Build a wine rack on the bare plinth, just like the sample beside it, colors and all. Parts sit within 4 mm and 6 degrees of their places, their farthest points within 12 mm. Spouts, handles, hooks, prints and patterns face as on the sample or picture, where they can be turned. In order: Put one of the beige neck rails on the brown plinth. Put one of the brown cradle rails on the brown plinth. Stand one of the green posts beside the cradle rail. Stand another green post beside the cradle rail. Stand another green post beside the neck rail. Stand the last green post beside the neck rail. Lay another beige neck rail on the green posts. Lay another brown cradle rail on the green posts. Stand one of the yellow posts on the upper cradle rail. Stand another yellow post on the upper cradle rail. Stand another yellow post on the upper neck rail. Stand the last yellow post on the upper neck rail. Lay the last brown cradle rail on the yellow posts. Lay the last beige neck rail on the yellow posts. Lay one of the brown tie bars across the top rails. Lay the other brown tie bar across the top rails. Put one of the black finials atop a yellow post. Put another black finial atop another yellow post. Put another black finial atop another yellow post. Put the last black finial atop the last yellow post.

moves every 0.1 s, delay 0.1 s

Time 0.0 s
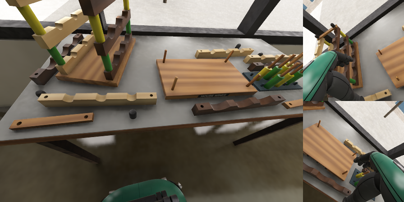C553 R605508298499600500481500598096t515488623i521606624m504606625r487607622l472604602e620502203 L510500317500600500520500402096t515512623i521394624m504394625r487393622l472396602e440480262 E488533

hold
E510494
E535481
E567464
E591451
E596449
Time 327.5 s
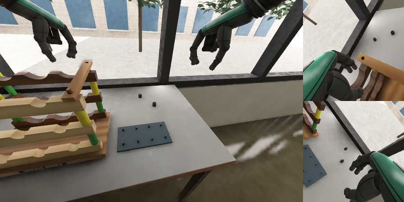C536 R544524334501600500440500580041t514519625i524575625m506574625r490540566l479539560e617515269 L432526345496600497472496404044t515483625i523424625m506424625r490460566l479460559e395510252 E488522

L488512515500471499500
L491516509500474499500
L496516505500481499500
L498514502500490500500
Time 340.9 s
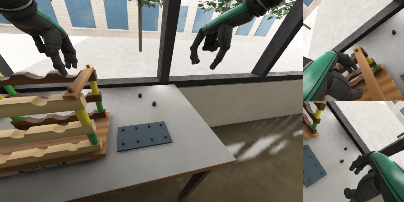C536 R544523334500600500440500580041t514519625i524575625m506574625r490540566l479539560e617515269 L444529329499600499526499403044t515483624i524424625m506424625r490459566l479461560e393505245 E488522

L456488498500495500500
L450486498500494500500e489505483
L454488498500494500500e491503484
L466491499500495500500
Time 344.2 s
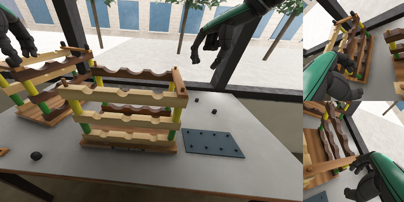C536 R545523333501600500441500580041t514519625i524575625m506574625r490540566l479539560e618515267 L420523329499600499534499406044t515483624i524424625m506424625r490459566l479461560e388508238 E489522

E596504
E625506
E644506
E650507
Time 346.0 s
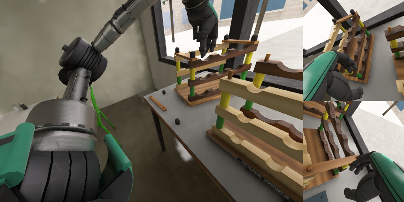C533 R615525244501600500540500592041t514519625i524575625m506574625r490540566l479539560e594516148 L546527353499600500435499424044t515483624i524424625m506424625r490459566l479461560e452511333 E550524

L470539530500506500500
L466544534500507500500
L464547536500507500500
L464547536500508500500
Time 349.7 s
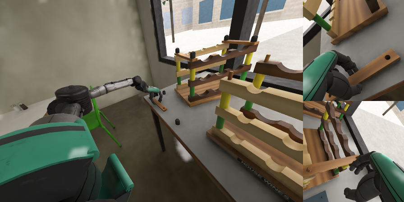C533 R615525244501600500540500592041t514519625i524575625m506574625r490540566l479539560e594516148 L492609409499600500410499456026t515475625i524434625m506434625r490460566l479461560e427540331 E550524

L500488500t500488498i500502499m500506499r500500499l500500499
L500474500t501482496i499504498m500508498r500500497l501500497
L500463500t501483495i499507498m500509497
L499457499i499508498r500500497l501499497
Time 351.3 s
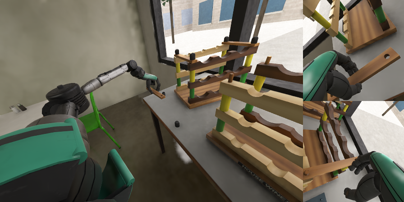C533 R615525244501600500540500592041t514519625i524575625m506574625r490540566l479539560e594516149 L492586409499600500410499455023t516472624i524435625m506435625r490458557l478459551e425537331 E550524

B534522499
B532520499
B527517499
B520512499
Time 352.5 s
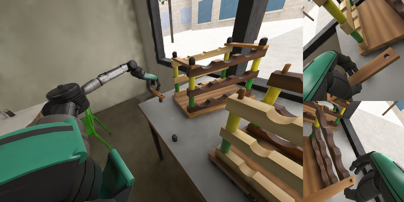C533 R615525244500600500540500592041t514519625i524575625m506574625r490540566l479539560e594516148 L492587409499600500411499455023t516473624i524435625m506435625r490458556l478458551e424537329 E550524

hold
hold
hold
L502494497500501500500
L505487494500503500500
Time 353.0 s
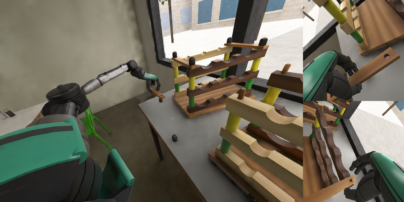C533 R615525244501600500540500592041t514519625i524575625m506574625r490540566l479539560e594516148 L492586409499600500411499455023t516473624i524435625m506435625r490458556l478458551e425537330 E550524

L510475488500506500500
L514465482500509500500
L518454477500512500500
L520447474500515500500
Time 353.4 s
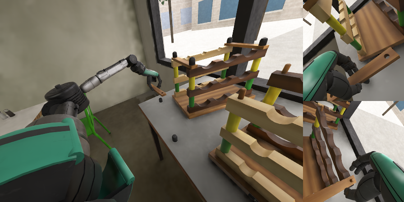C533 R615525244501600500540500592041t514519625i524575625m506574625r490540566l479539560e594516148 L496578404499600500407499462023t516473624i524435625m506435625r490458556l478458551e424536329 E550524

L522444472500517500500
L522443472500518500500
L523444472499519500500
L523445471499520500500e525479507
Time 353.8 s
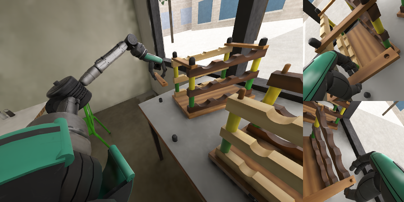C533 R615525244501600500540500592041t514519625i524575625m506574625r490540566l479539560e594516148 L504556394500600501401500484023t516473624i524435625m506435625r490458556l478458551e428532331 E550524

L526449468500521500500e526476507
L528451465500522500500
L531458461500523501500
L534463458500523500500
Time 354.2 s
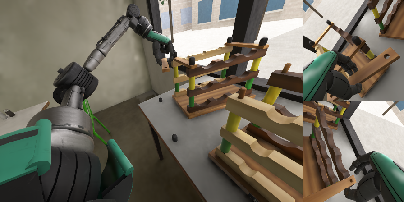C533 R615525244501600500540500592041t514519625i524575625m506574625r490540566l479539560e594516148 L514534381500600500401500513023t516473624i524435625m506435625r490458556l478458551e439524334 E550524

L537470454500523500500
L538475452499523500500
L540482451499523500500e533484500
L541488450499522500500e531487498
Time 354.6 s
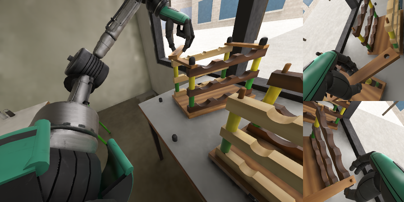C533 R615525244501600500540500592041t514519625i524575625m506574625r490540566l479539560e594516148 L529521362499600501410499544023t516473624i524435625m506435625r490458556l478458551e452517335 E550524

L541494449500521500500e532490498
L541498449500520500500e533494497
L541500449500518500500e533493495
L541501449499517499500e536494494
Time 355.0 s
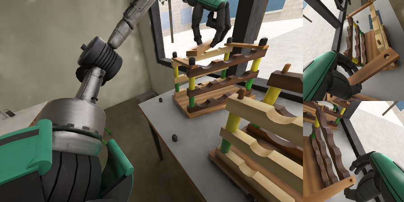C533 R615525244501600500540500592041t514519625i524575625m506574625r490540566l479539560e594516148 L548518339499600500430499572023t516473624i524435625m506435625r490458556l478458551e468512334 E550524

L541505449499517499500e537496492
L539511452499516500500e537500491
L531522462500515500500e528506494
L522530474500513499500e519512499
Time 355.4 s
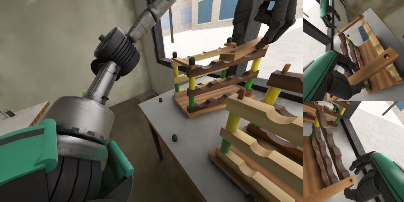C533 R615525244501600500540500592041t514519625i524575625m506574625r490540566l479539560e594516148 L564521319499600500449500586023t516473624i524435625m506435625r490458556l478458551e483511330 E550524

L511527487500508499500e508512502
L503518495e499508503
L499510499
hold
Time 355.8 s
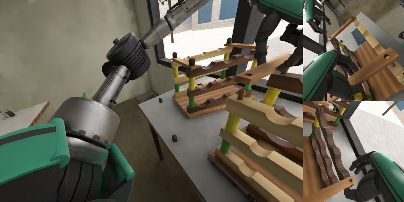C533 R615525244501600500540500592041t514519625i524575625m506574625r490540566l479539560e594516148 L568532313500600500458500591023t516473624i524435625m506435625r490458556l478458551e484515331 E550524

hold
hold
L499501500500501498500
L499503500501502497500
L499503499502502497500
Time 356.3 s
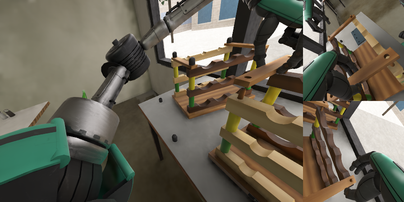C533 R615525244501600500540500592041t514519625i524575625m506574625r490540566l479539560e594516148 L568532313501600500458500591023t516473624i524435625m506435625r490458556l478458551e484515332 E550524

L499502499502501498500
L499501499
L499500500500500499500
hold
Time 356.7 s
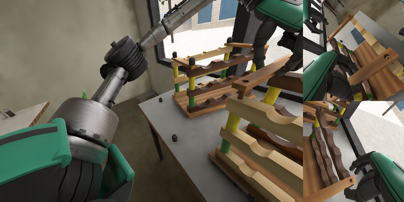C533 R615525244501600500540500592041t514519625i524575625m506574625r490540566l479539560e594516148 L568533313504600502459499591023t516473624i524435625m506435625r490458556l478458551e482516332 E550524

hold
L500501499
L500503499
L499505499
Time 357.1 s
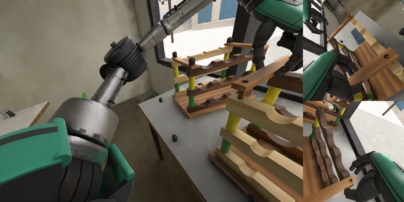C533 R615525244501600500540500592041t514519625i524575625m506574625r490540566l479539560e594516148 L568533313505600502459500591023t516473624i524435625m506435625r490458556l478458551e482516332 E550524

L499507500
hold
L500502500
hold
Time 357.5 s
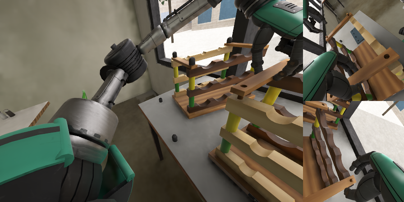C533 R615525244501600500540500592041t514519625i524575625m506574625r490540566l479539560e594516148 L567536313504600502459500591023t516473624i524435625m506435625r490458556l478458551e481518333 E550524

hold
L499503499
L499507499
hold
L500502500
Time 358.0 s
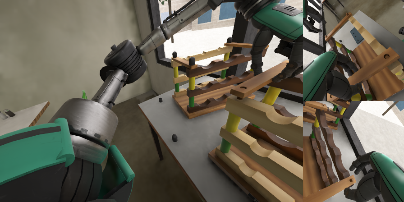C533 R615525244501600500540500592041t514519625i524575625m506574625r490540566l479539560e594516148 L567538313505600502459500591023t516473624i524435625m506435625r490458556l478458551e481519333 E550524

hold
hold
L500502501499499500500t501475492i499511497m500514494l500500501
L501505501498498501500t503466487i498516495m499519491
L501509501498498501500t503466486
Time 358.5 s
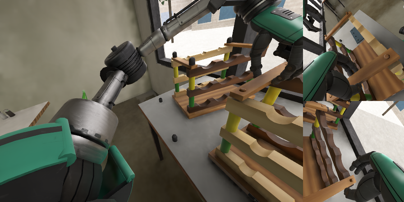C533 R615525244501600500540500592041t514519625i524575625m506574625r490540566l479539560e594516148 L568538313505600501459501591022t515472624i524435625m506436625r490458556l478458551e481519334 E550524

L501513501t504465486m499519491
L501512501l500500499
L500512501500500501500r500499500
L499512500
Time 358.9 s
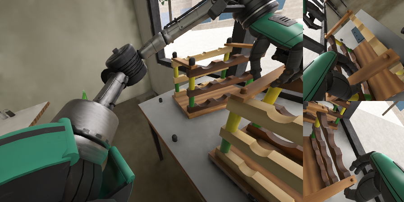C533 R615525244501600500540500592041t514519625i524575625m506574625r490540566l479539560e594516149 L569541314505600500457502590022t514472624i523436625m505436624r490457556l478458551e481521334 E550524

hold
Lt505464485i498516494m500517493l501500500
hold
hold
L498509501
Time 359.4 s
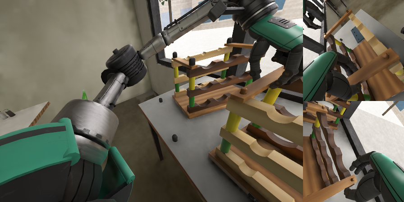C533 R615525244501600500540500592041t514519625i524575625m506574625r490540566l479539560e594516149 L568542314504600500457502590021t514473624i524436625m506436624r490457556l478458551e481521335 E550524

L497508501
Le498500501
hold
hold
